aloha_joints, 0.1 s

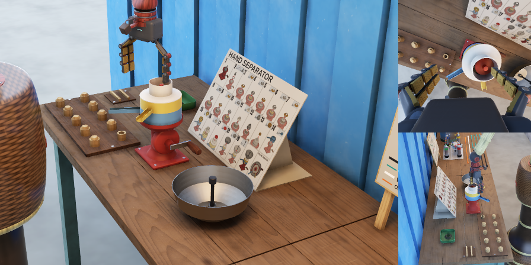R joints -15 19 39 91 0 32 -11, 551 146 234, -1 0 -100, 44 -90 0, 132. Torso joints 372. Camera -122 -1538 956, 40 80 -45, 90 -44 1
[-0.270, 0.338, 0.673, 1.583, 0.002, 0.550, -0.193, 1.00, 0.372]

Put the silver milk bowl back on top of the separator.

[-0.271, 0.358, 0.681, 1.573, 0.000, 0.533, -0.189, 1.00, 0.372]
